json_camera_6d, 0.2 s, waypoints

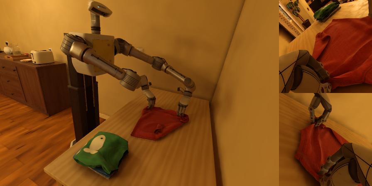R 92 114 1082, -6 93 37, 59 33 -73, 0, tips 18 49 131, 27 59 136, 6 58 134, -11 54 132. L 318 163 1012, -9 93 37, 52 -27 81, 0, tips 19 -49 131, 24 -63 136, 6 -60 134, -11 -56 131. Base. Camera 1313, 8 -92 -39
{"right": {"position": [0.092, 0.114, 1.082], "rotation": [0.803, -0.175, 0.570, 0.593, 0.331, -0.734], "gripper": 0.000, "thumb": [0.018, 0.049, 0.131], "index": [0.027, 0.059, 0.136], "middle": [0.006, 0.058, 0.134], "ring": [-0.011, 0.054, 0.132]}, "left": {"position": [0.318, 0.163, 1.012], "rotation": [-0.851, -0.261, 0.456, 0.518, -0.270, 0.812], "gripper": 0.000, "thumb": [0.019, -0.049, 0.131], "index": [0.024, -0.063, 0.136], "middle": [0.006, -0.060, 0.134], "ring": [-0.011, -0.056, 0.131]}, "base": [0.000, 0.000, 0.000]}

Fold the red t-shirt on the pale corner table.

{"right": {"position": [0.094, 0.095, 1.070], "rotation": [0.792, -0.182, 0.583, 0.607, 0.338, -0.719], "gripper": 0.000, "thumb": [0.020, 0.070, 0.120], "index": [0.022, 0.042, 0.128], "middle": [0.006, 0.051, 0.131], "ring": [-0.011, 0.055, 0.132]}, "left": {"position": [0.317, 0.142, 1.001], "rotation": [-0.859, -0.261, 0.440, 0.504, -0.286, 0.815], "gripper": 0.000, "thumb": [0.020, -0.069, 0.121], "index": [0.022, -0.044, 0.127], "middle": [0.006, -0.054, 0.132], "ring": [-0.012, -0.057, 0.131]}, "base": [0.000, 0.000, 0.000]}
